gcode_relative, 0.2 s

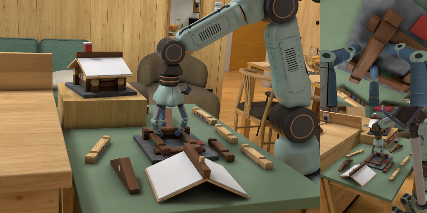R 403 15 43, -2 -5 -100, -18 98 -4, 50, tips 0 -34 147, 29 17 146, -26 16 146. Base. Camera 582 1200 426, -12 -96 -25, -99 11 6

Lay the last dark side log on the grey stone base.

G91 G1 X-0.8 Y0.0 Z12.8 A0.0 B0.0 C-0.2 S52.9
M100 (middle) -1.3 0.4 0.6
